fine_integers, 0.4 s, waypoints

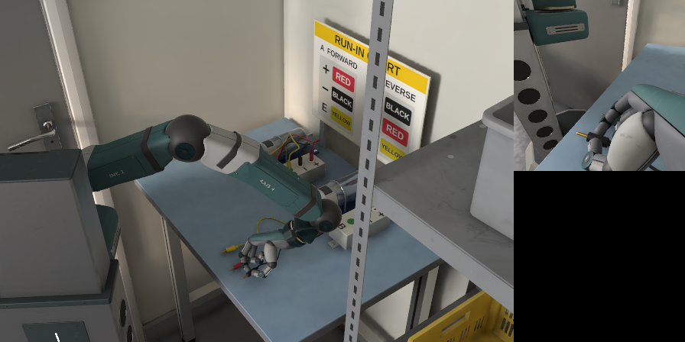R -7 -421 26, -48 44 -76, 73 68 -7, 1, tips 18 34 107, 19 54 110, 7 45 63. Base. Camera -992 -444 1074, 80 0 -60, -3 -100 -3
-740,-42096,2575,-10067,-22387,-2821,83,1844,3371,10690,1851,5422,10961,651,4486,6269,0,0,0

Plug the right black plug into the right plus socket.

2429,-48335,8025,-13036,-21682,2284,0,1844,4271,10189,2151,4122,10161,650,4497,6273,1,0,-1
